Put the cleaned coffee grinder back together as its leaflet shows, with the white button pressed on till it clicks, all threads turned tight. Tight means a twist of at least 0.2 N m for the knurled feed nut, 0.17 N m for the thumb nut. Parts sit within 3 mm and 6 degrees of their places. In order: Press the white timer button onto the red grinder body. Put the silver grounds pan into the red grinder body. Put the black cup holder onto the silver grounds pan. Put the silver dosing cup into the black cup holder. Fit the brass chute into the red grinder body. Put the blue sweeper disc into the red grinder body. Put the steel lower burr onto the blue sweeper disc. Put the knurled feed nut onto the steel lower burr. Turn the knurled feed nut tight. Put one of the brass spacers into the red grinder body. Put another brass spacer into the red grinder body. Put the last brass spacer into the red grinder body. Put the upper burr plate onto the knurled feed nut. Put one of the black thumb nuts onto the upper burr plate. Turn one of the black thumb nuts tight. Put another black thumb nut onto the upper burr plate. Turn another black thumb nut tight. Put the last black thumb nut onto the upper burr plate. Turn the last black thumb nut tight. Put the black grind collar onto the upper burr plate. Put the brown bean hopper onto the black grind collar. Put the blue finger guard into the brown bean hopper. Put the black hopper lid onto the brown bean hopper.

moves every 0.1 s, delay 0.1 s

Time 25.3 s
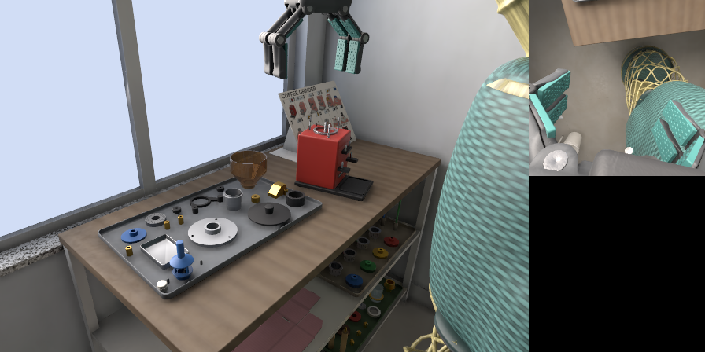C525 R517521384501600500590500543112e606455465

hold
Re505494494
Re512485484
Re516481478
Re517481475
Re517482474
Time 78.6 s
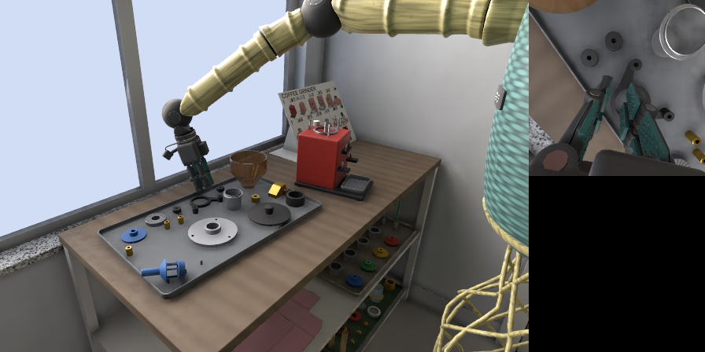C525 R452623500528596499495500400022e536500498

hold
R500501499
R500502499
R501504499
R501505499
R501505499
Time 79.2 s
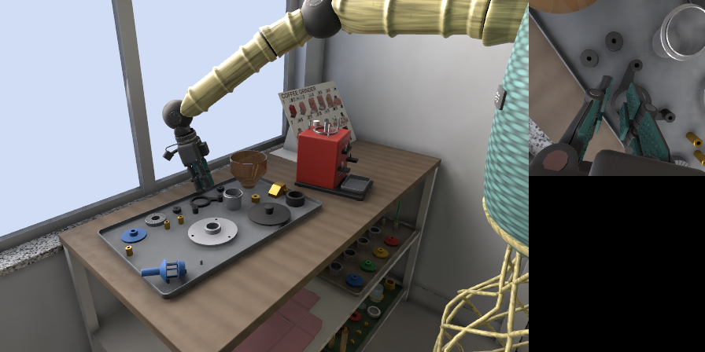C525 R452624500528596499495500400022e536501498

R501504499
R501505499
R500505499
R500505499
R500504500
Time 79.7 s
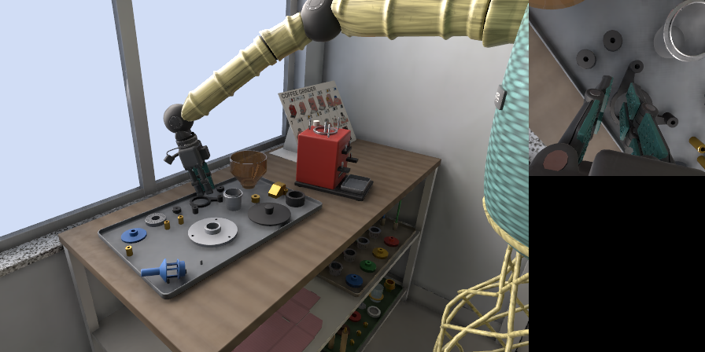C525 R452627499528596499495500400022e536503497

R500504500
R500504500
R500505499
R500505499
R500504499
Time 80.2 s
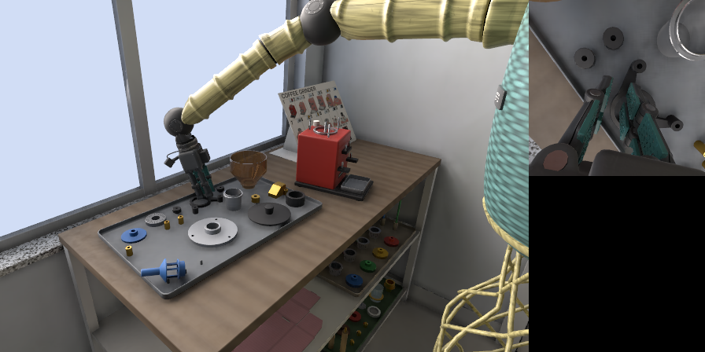C525 R452630499528596499495500400022e535505497

hold
hold
R501500500500500500478
hold
R500500500
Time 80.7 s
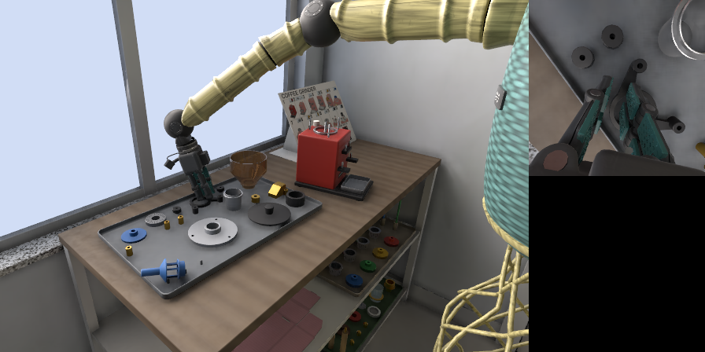C525 R452631499528596499495500400017e535506496

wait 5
R500500499
hold
hold
R501490498e499489500
R503478497
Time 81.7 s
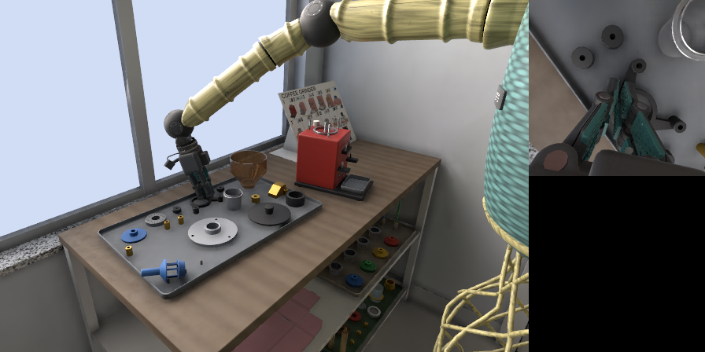C525 R453631499528596499495500400006e535506496

R510466491500496500500
R521463485500491500500
R527466481500485500500
R531473479499479499500
R532477479499476498500
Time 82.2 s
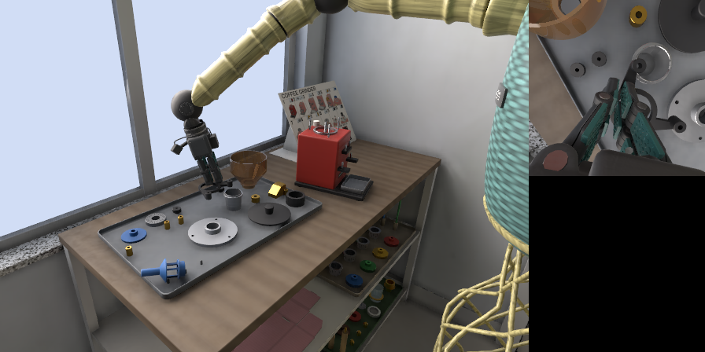C525 R462614492526596504513501401006e540486502

R533479480500476498500
R533480482500476499500
R532481483499475499500e514469504
R532481485499475499500
R531482487500476499500
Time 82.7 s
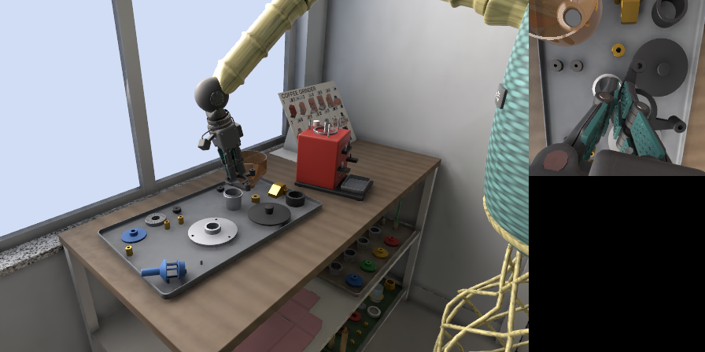C525 R480603482522596516556501417006e548467506

R531482488500476499500
R532482489500476499500
R531482491500476499500
R531483492500476499500
R531483494500476499500
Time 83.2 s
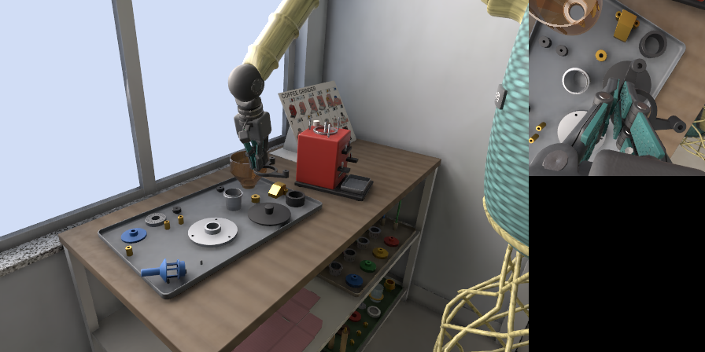C525 R497593477513596524587501451006e558452509

R531482496500476500500
R530482497500476500500
R530482498500476499500
R530483499500476499500
R530483501500476499500
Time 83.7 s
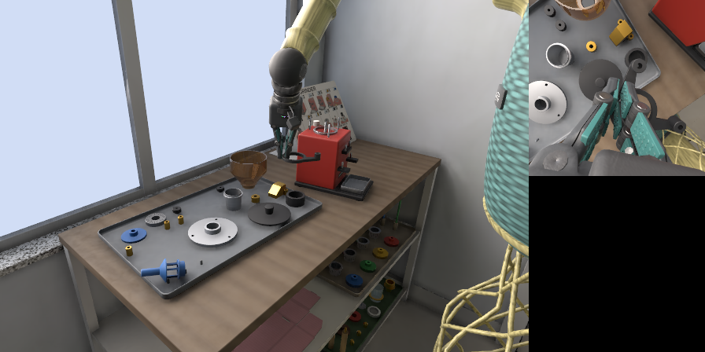C525 R514583475500596528600501496006e573440514

R530482503500476499500
R530482504500476499500
R529483506500476500500
R529484508500476500500
R530484509500476499500
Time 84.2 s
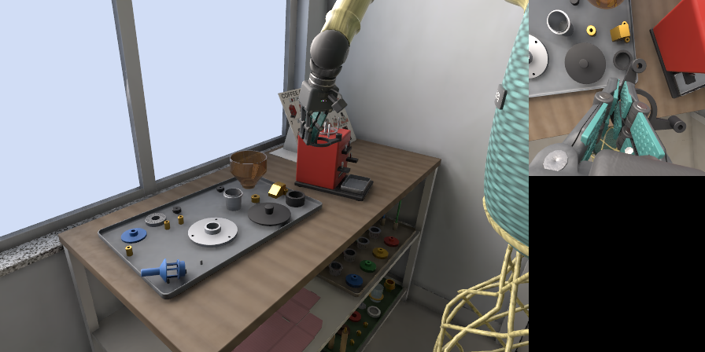C525 R531574478487596524591501542006e595431520

R530485510501477499500e553492511
R529488511501477499500
R529490513501476499500
R528493515500476500500
R528496516500476500500e555498503
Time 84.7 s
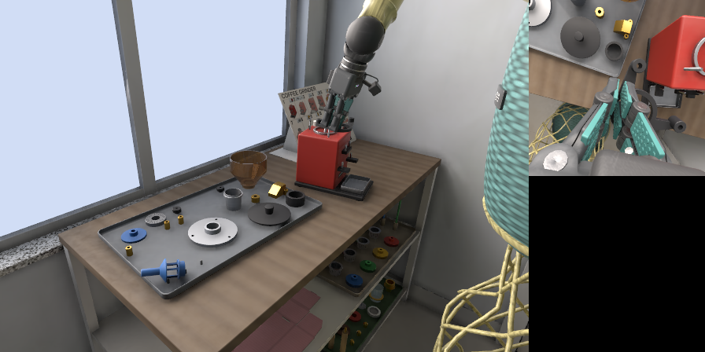C525 R545568484479596518566501575006e625427526

R529499517501476499500e549496498
R528501519501476499500
R528505521501476499500
R528509522501476499500e518481485
R528515524501476499500e504481486
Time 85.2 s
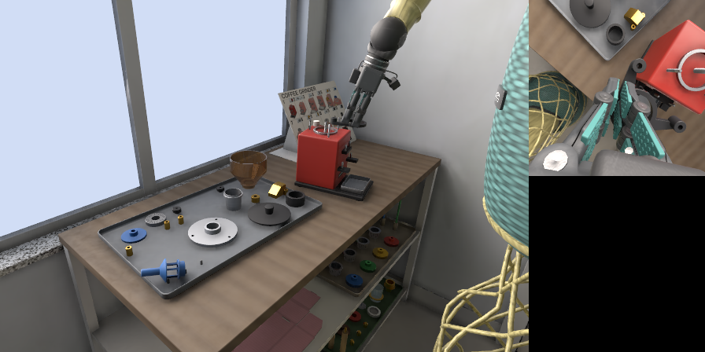C525 R563568495473596505520501598006e651424524

R528522526500477499500
R526530526500479499500e460483490
R523537524501483499500e454497500
R515541516501491499500e482525520
R509542508e509545533
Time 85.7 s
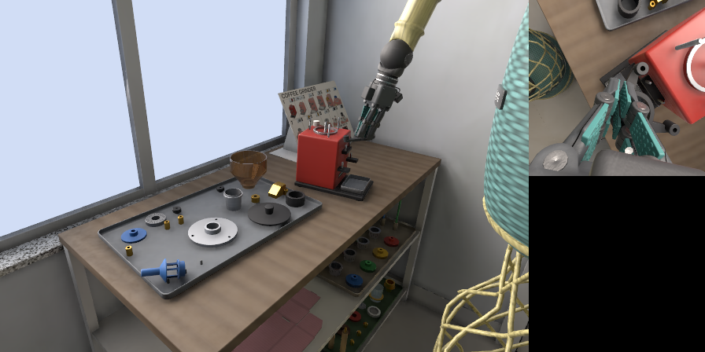C525 R577584509474596495483501598004e640417519

R505538504e519549533
R501532502500500501500
R499520499
R498507497501500500500
hold
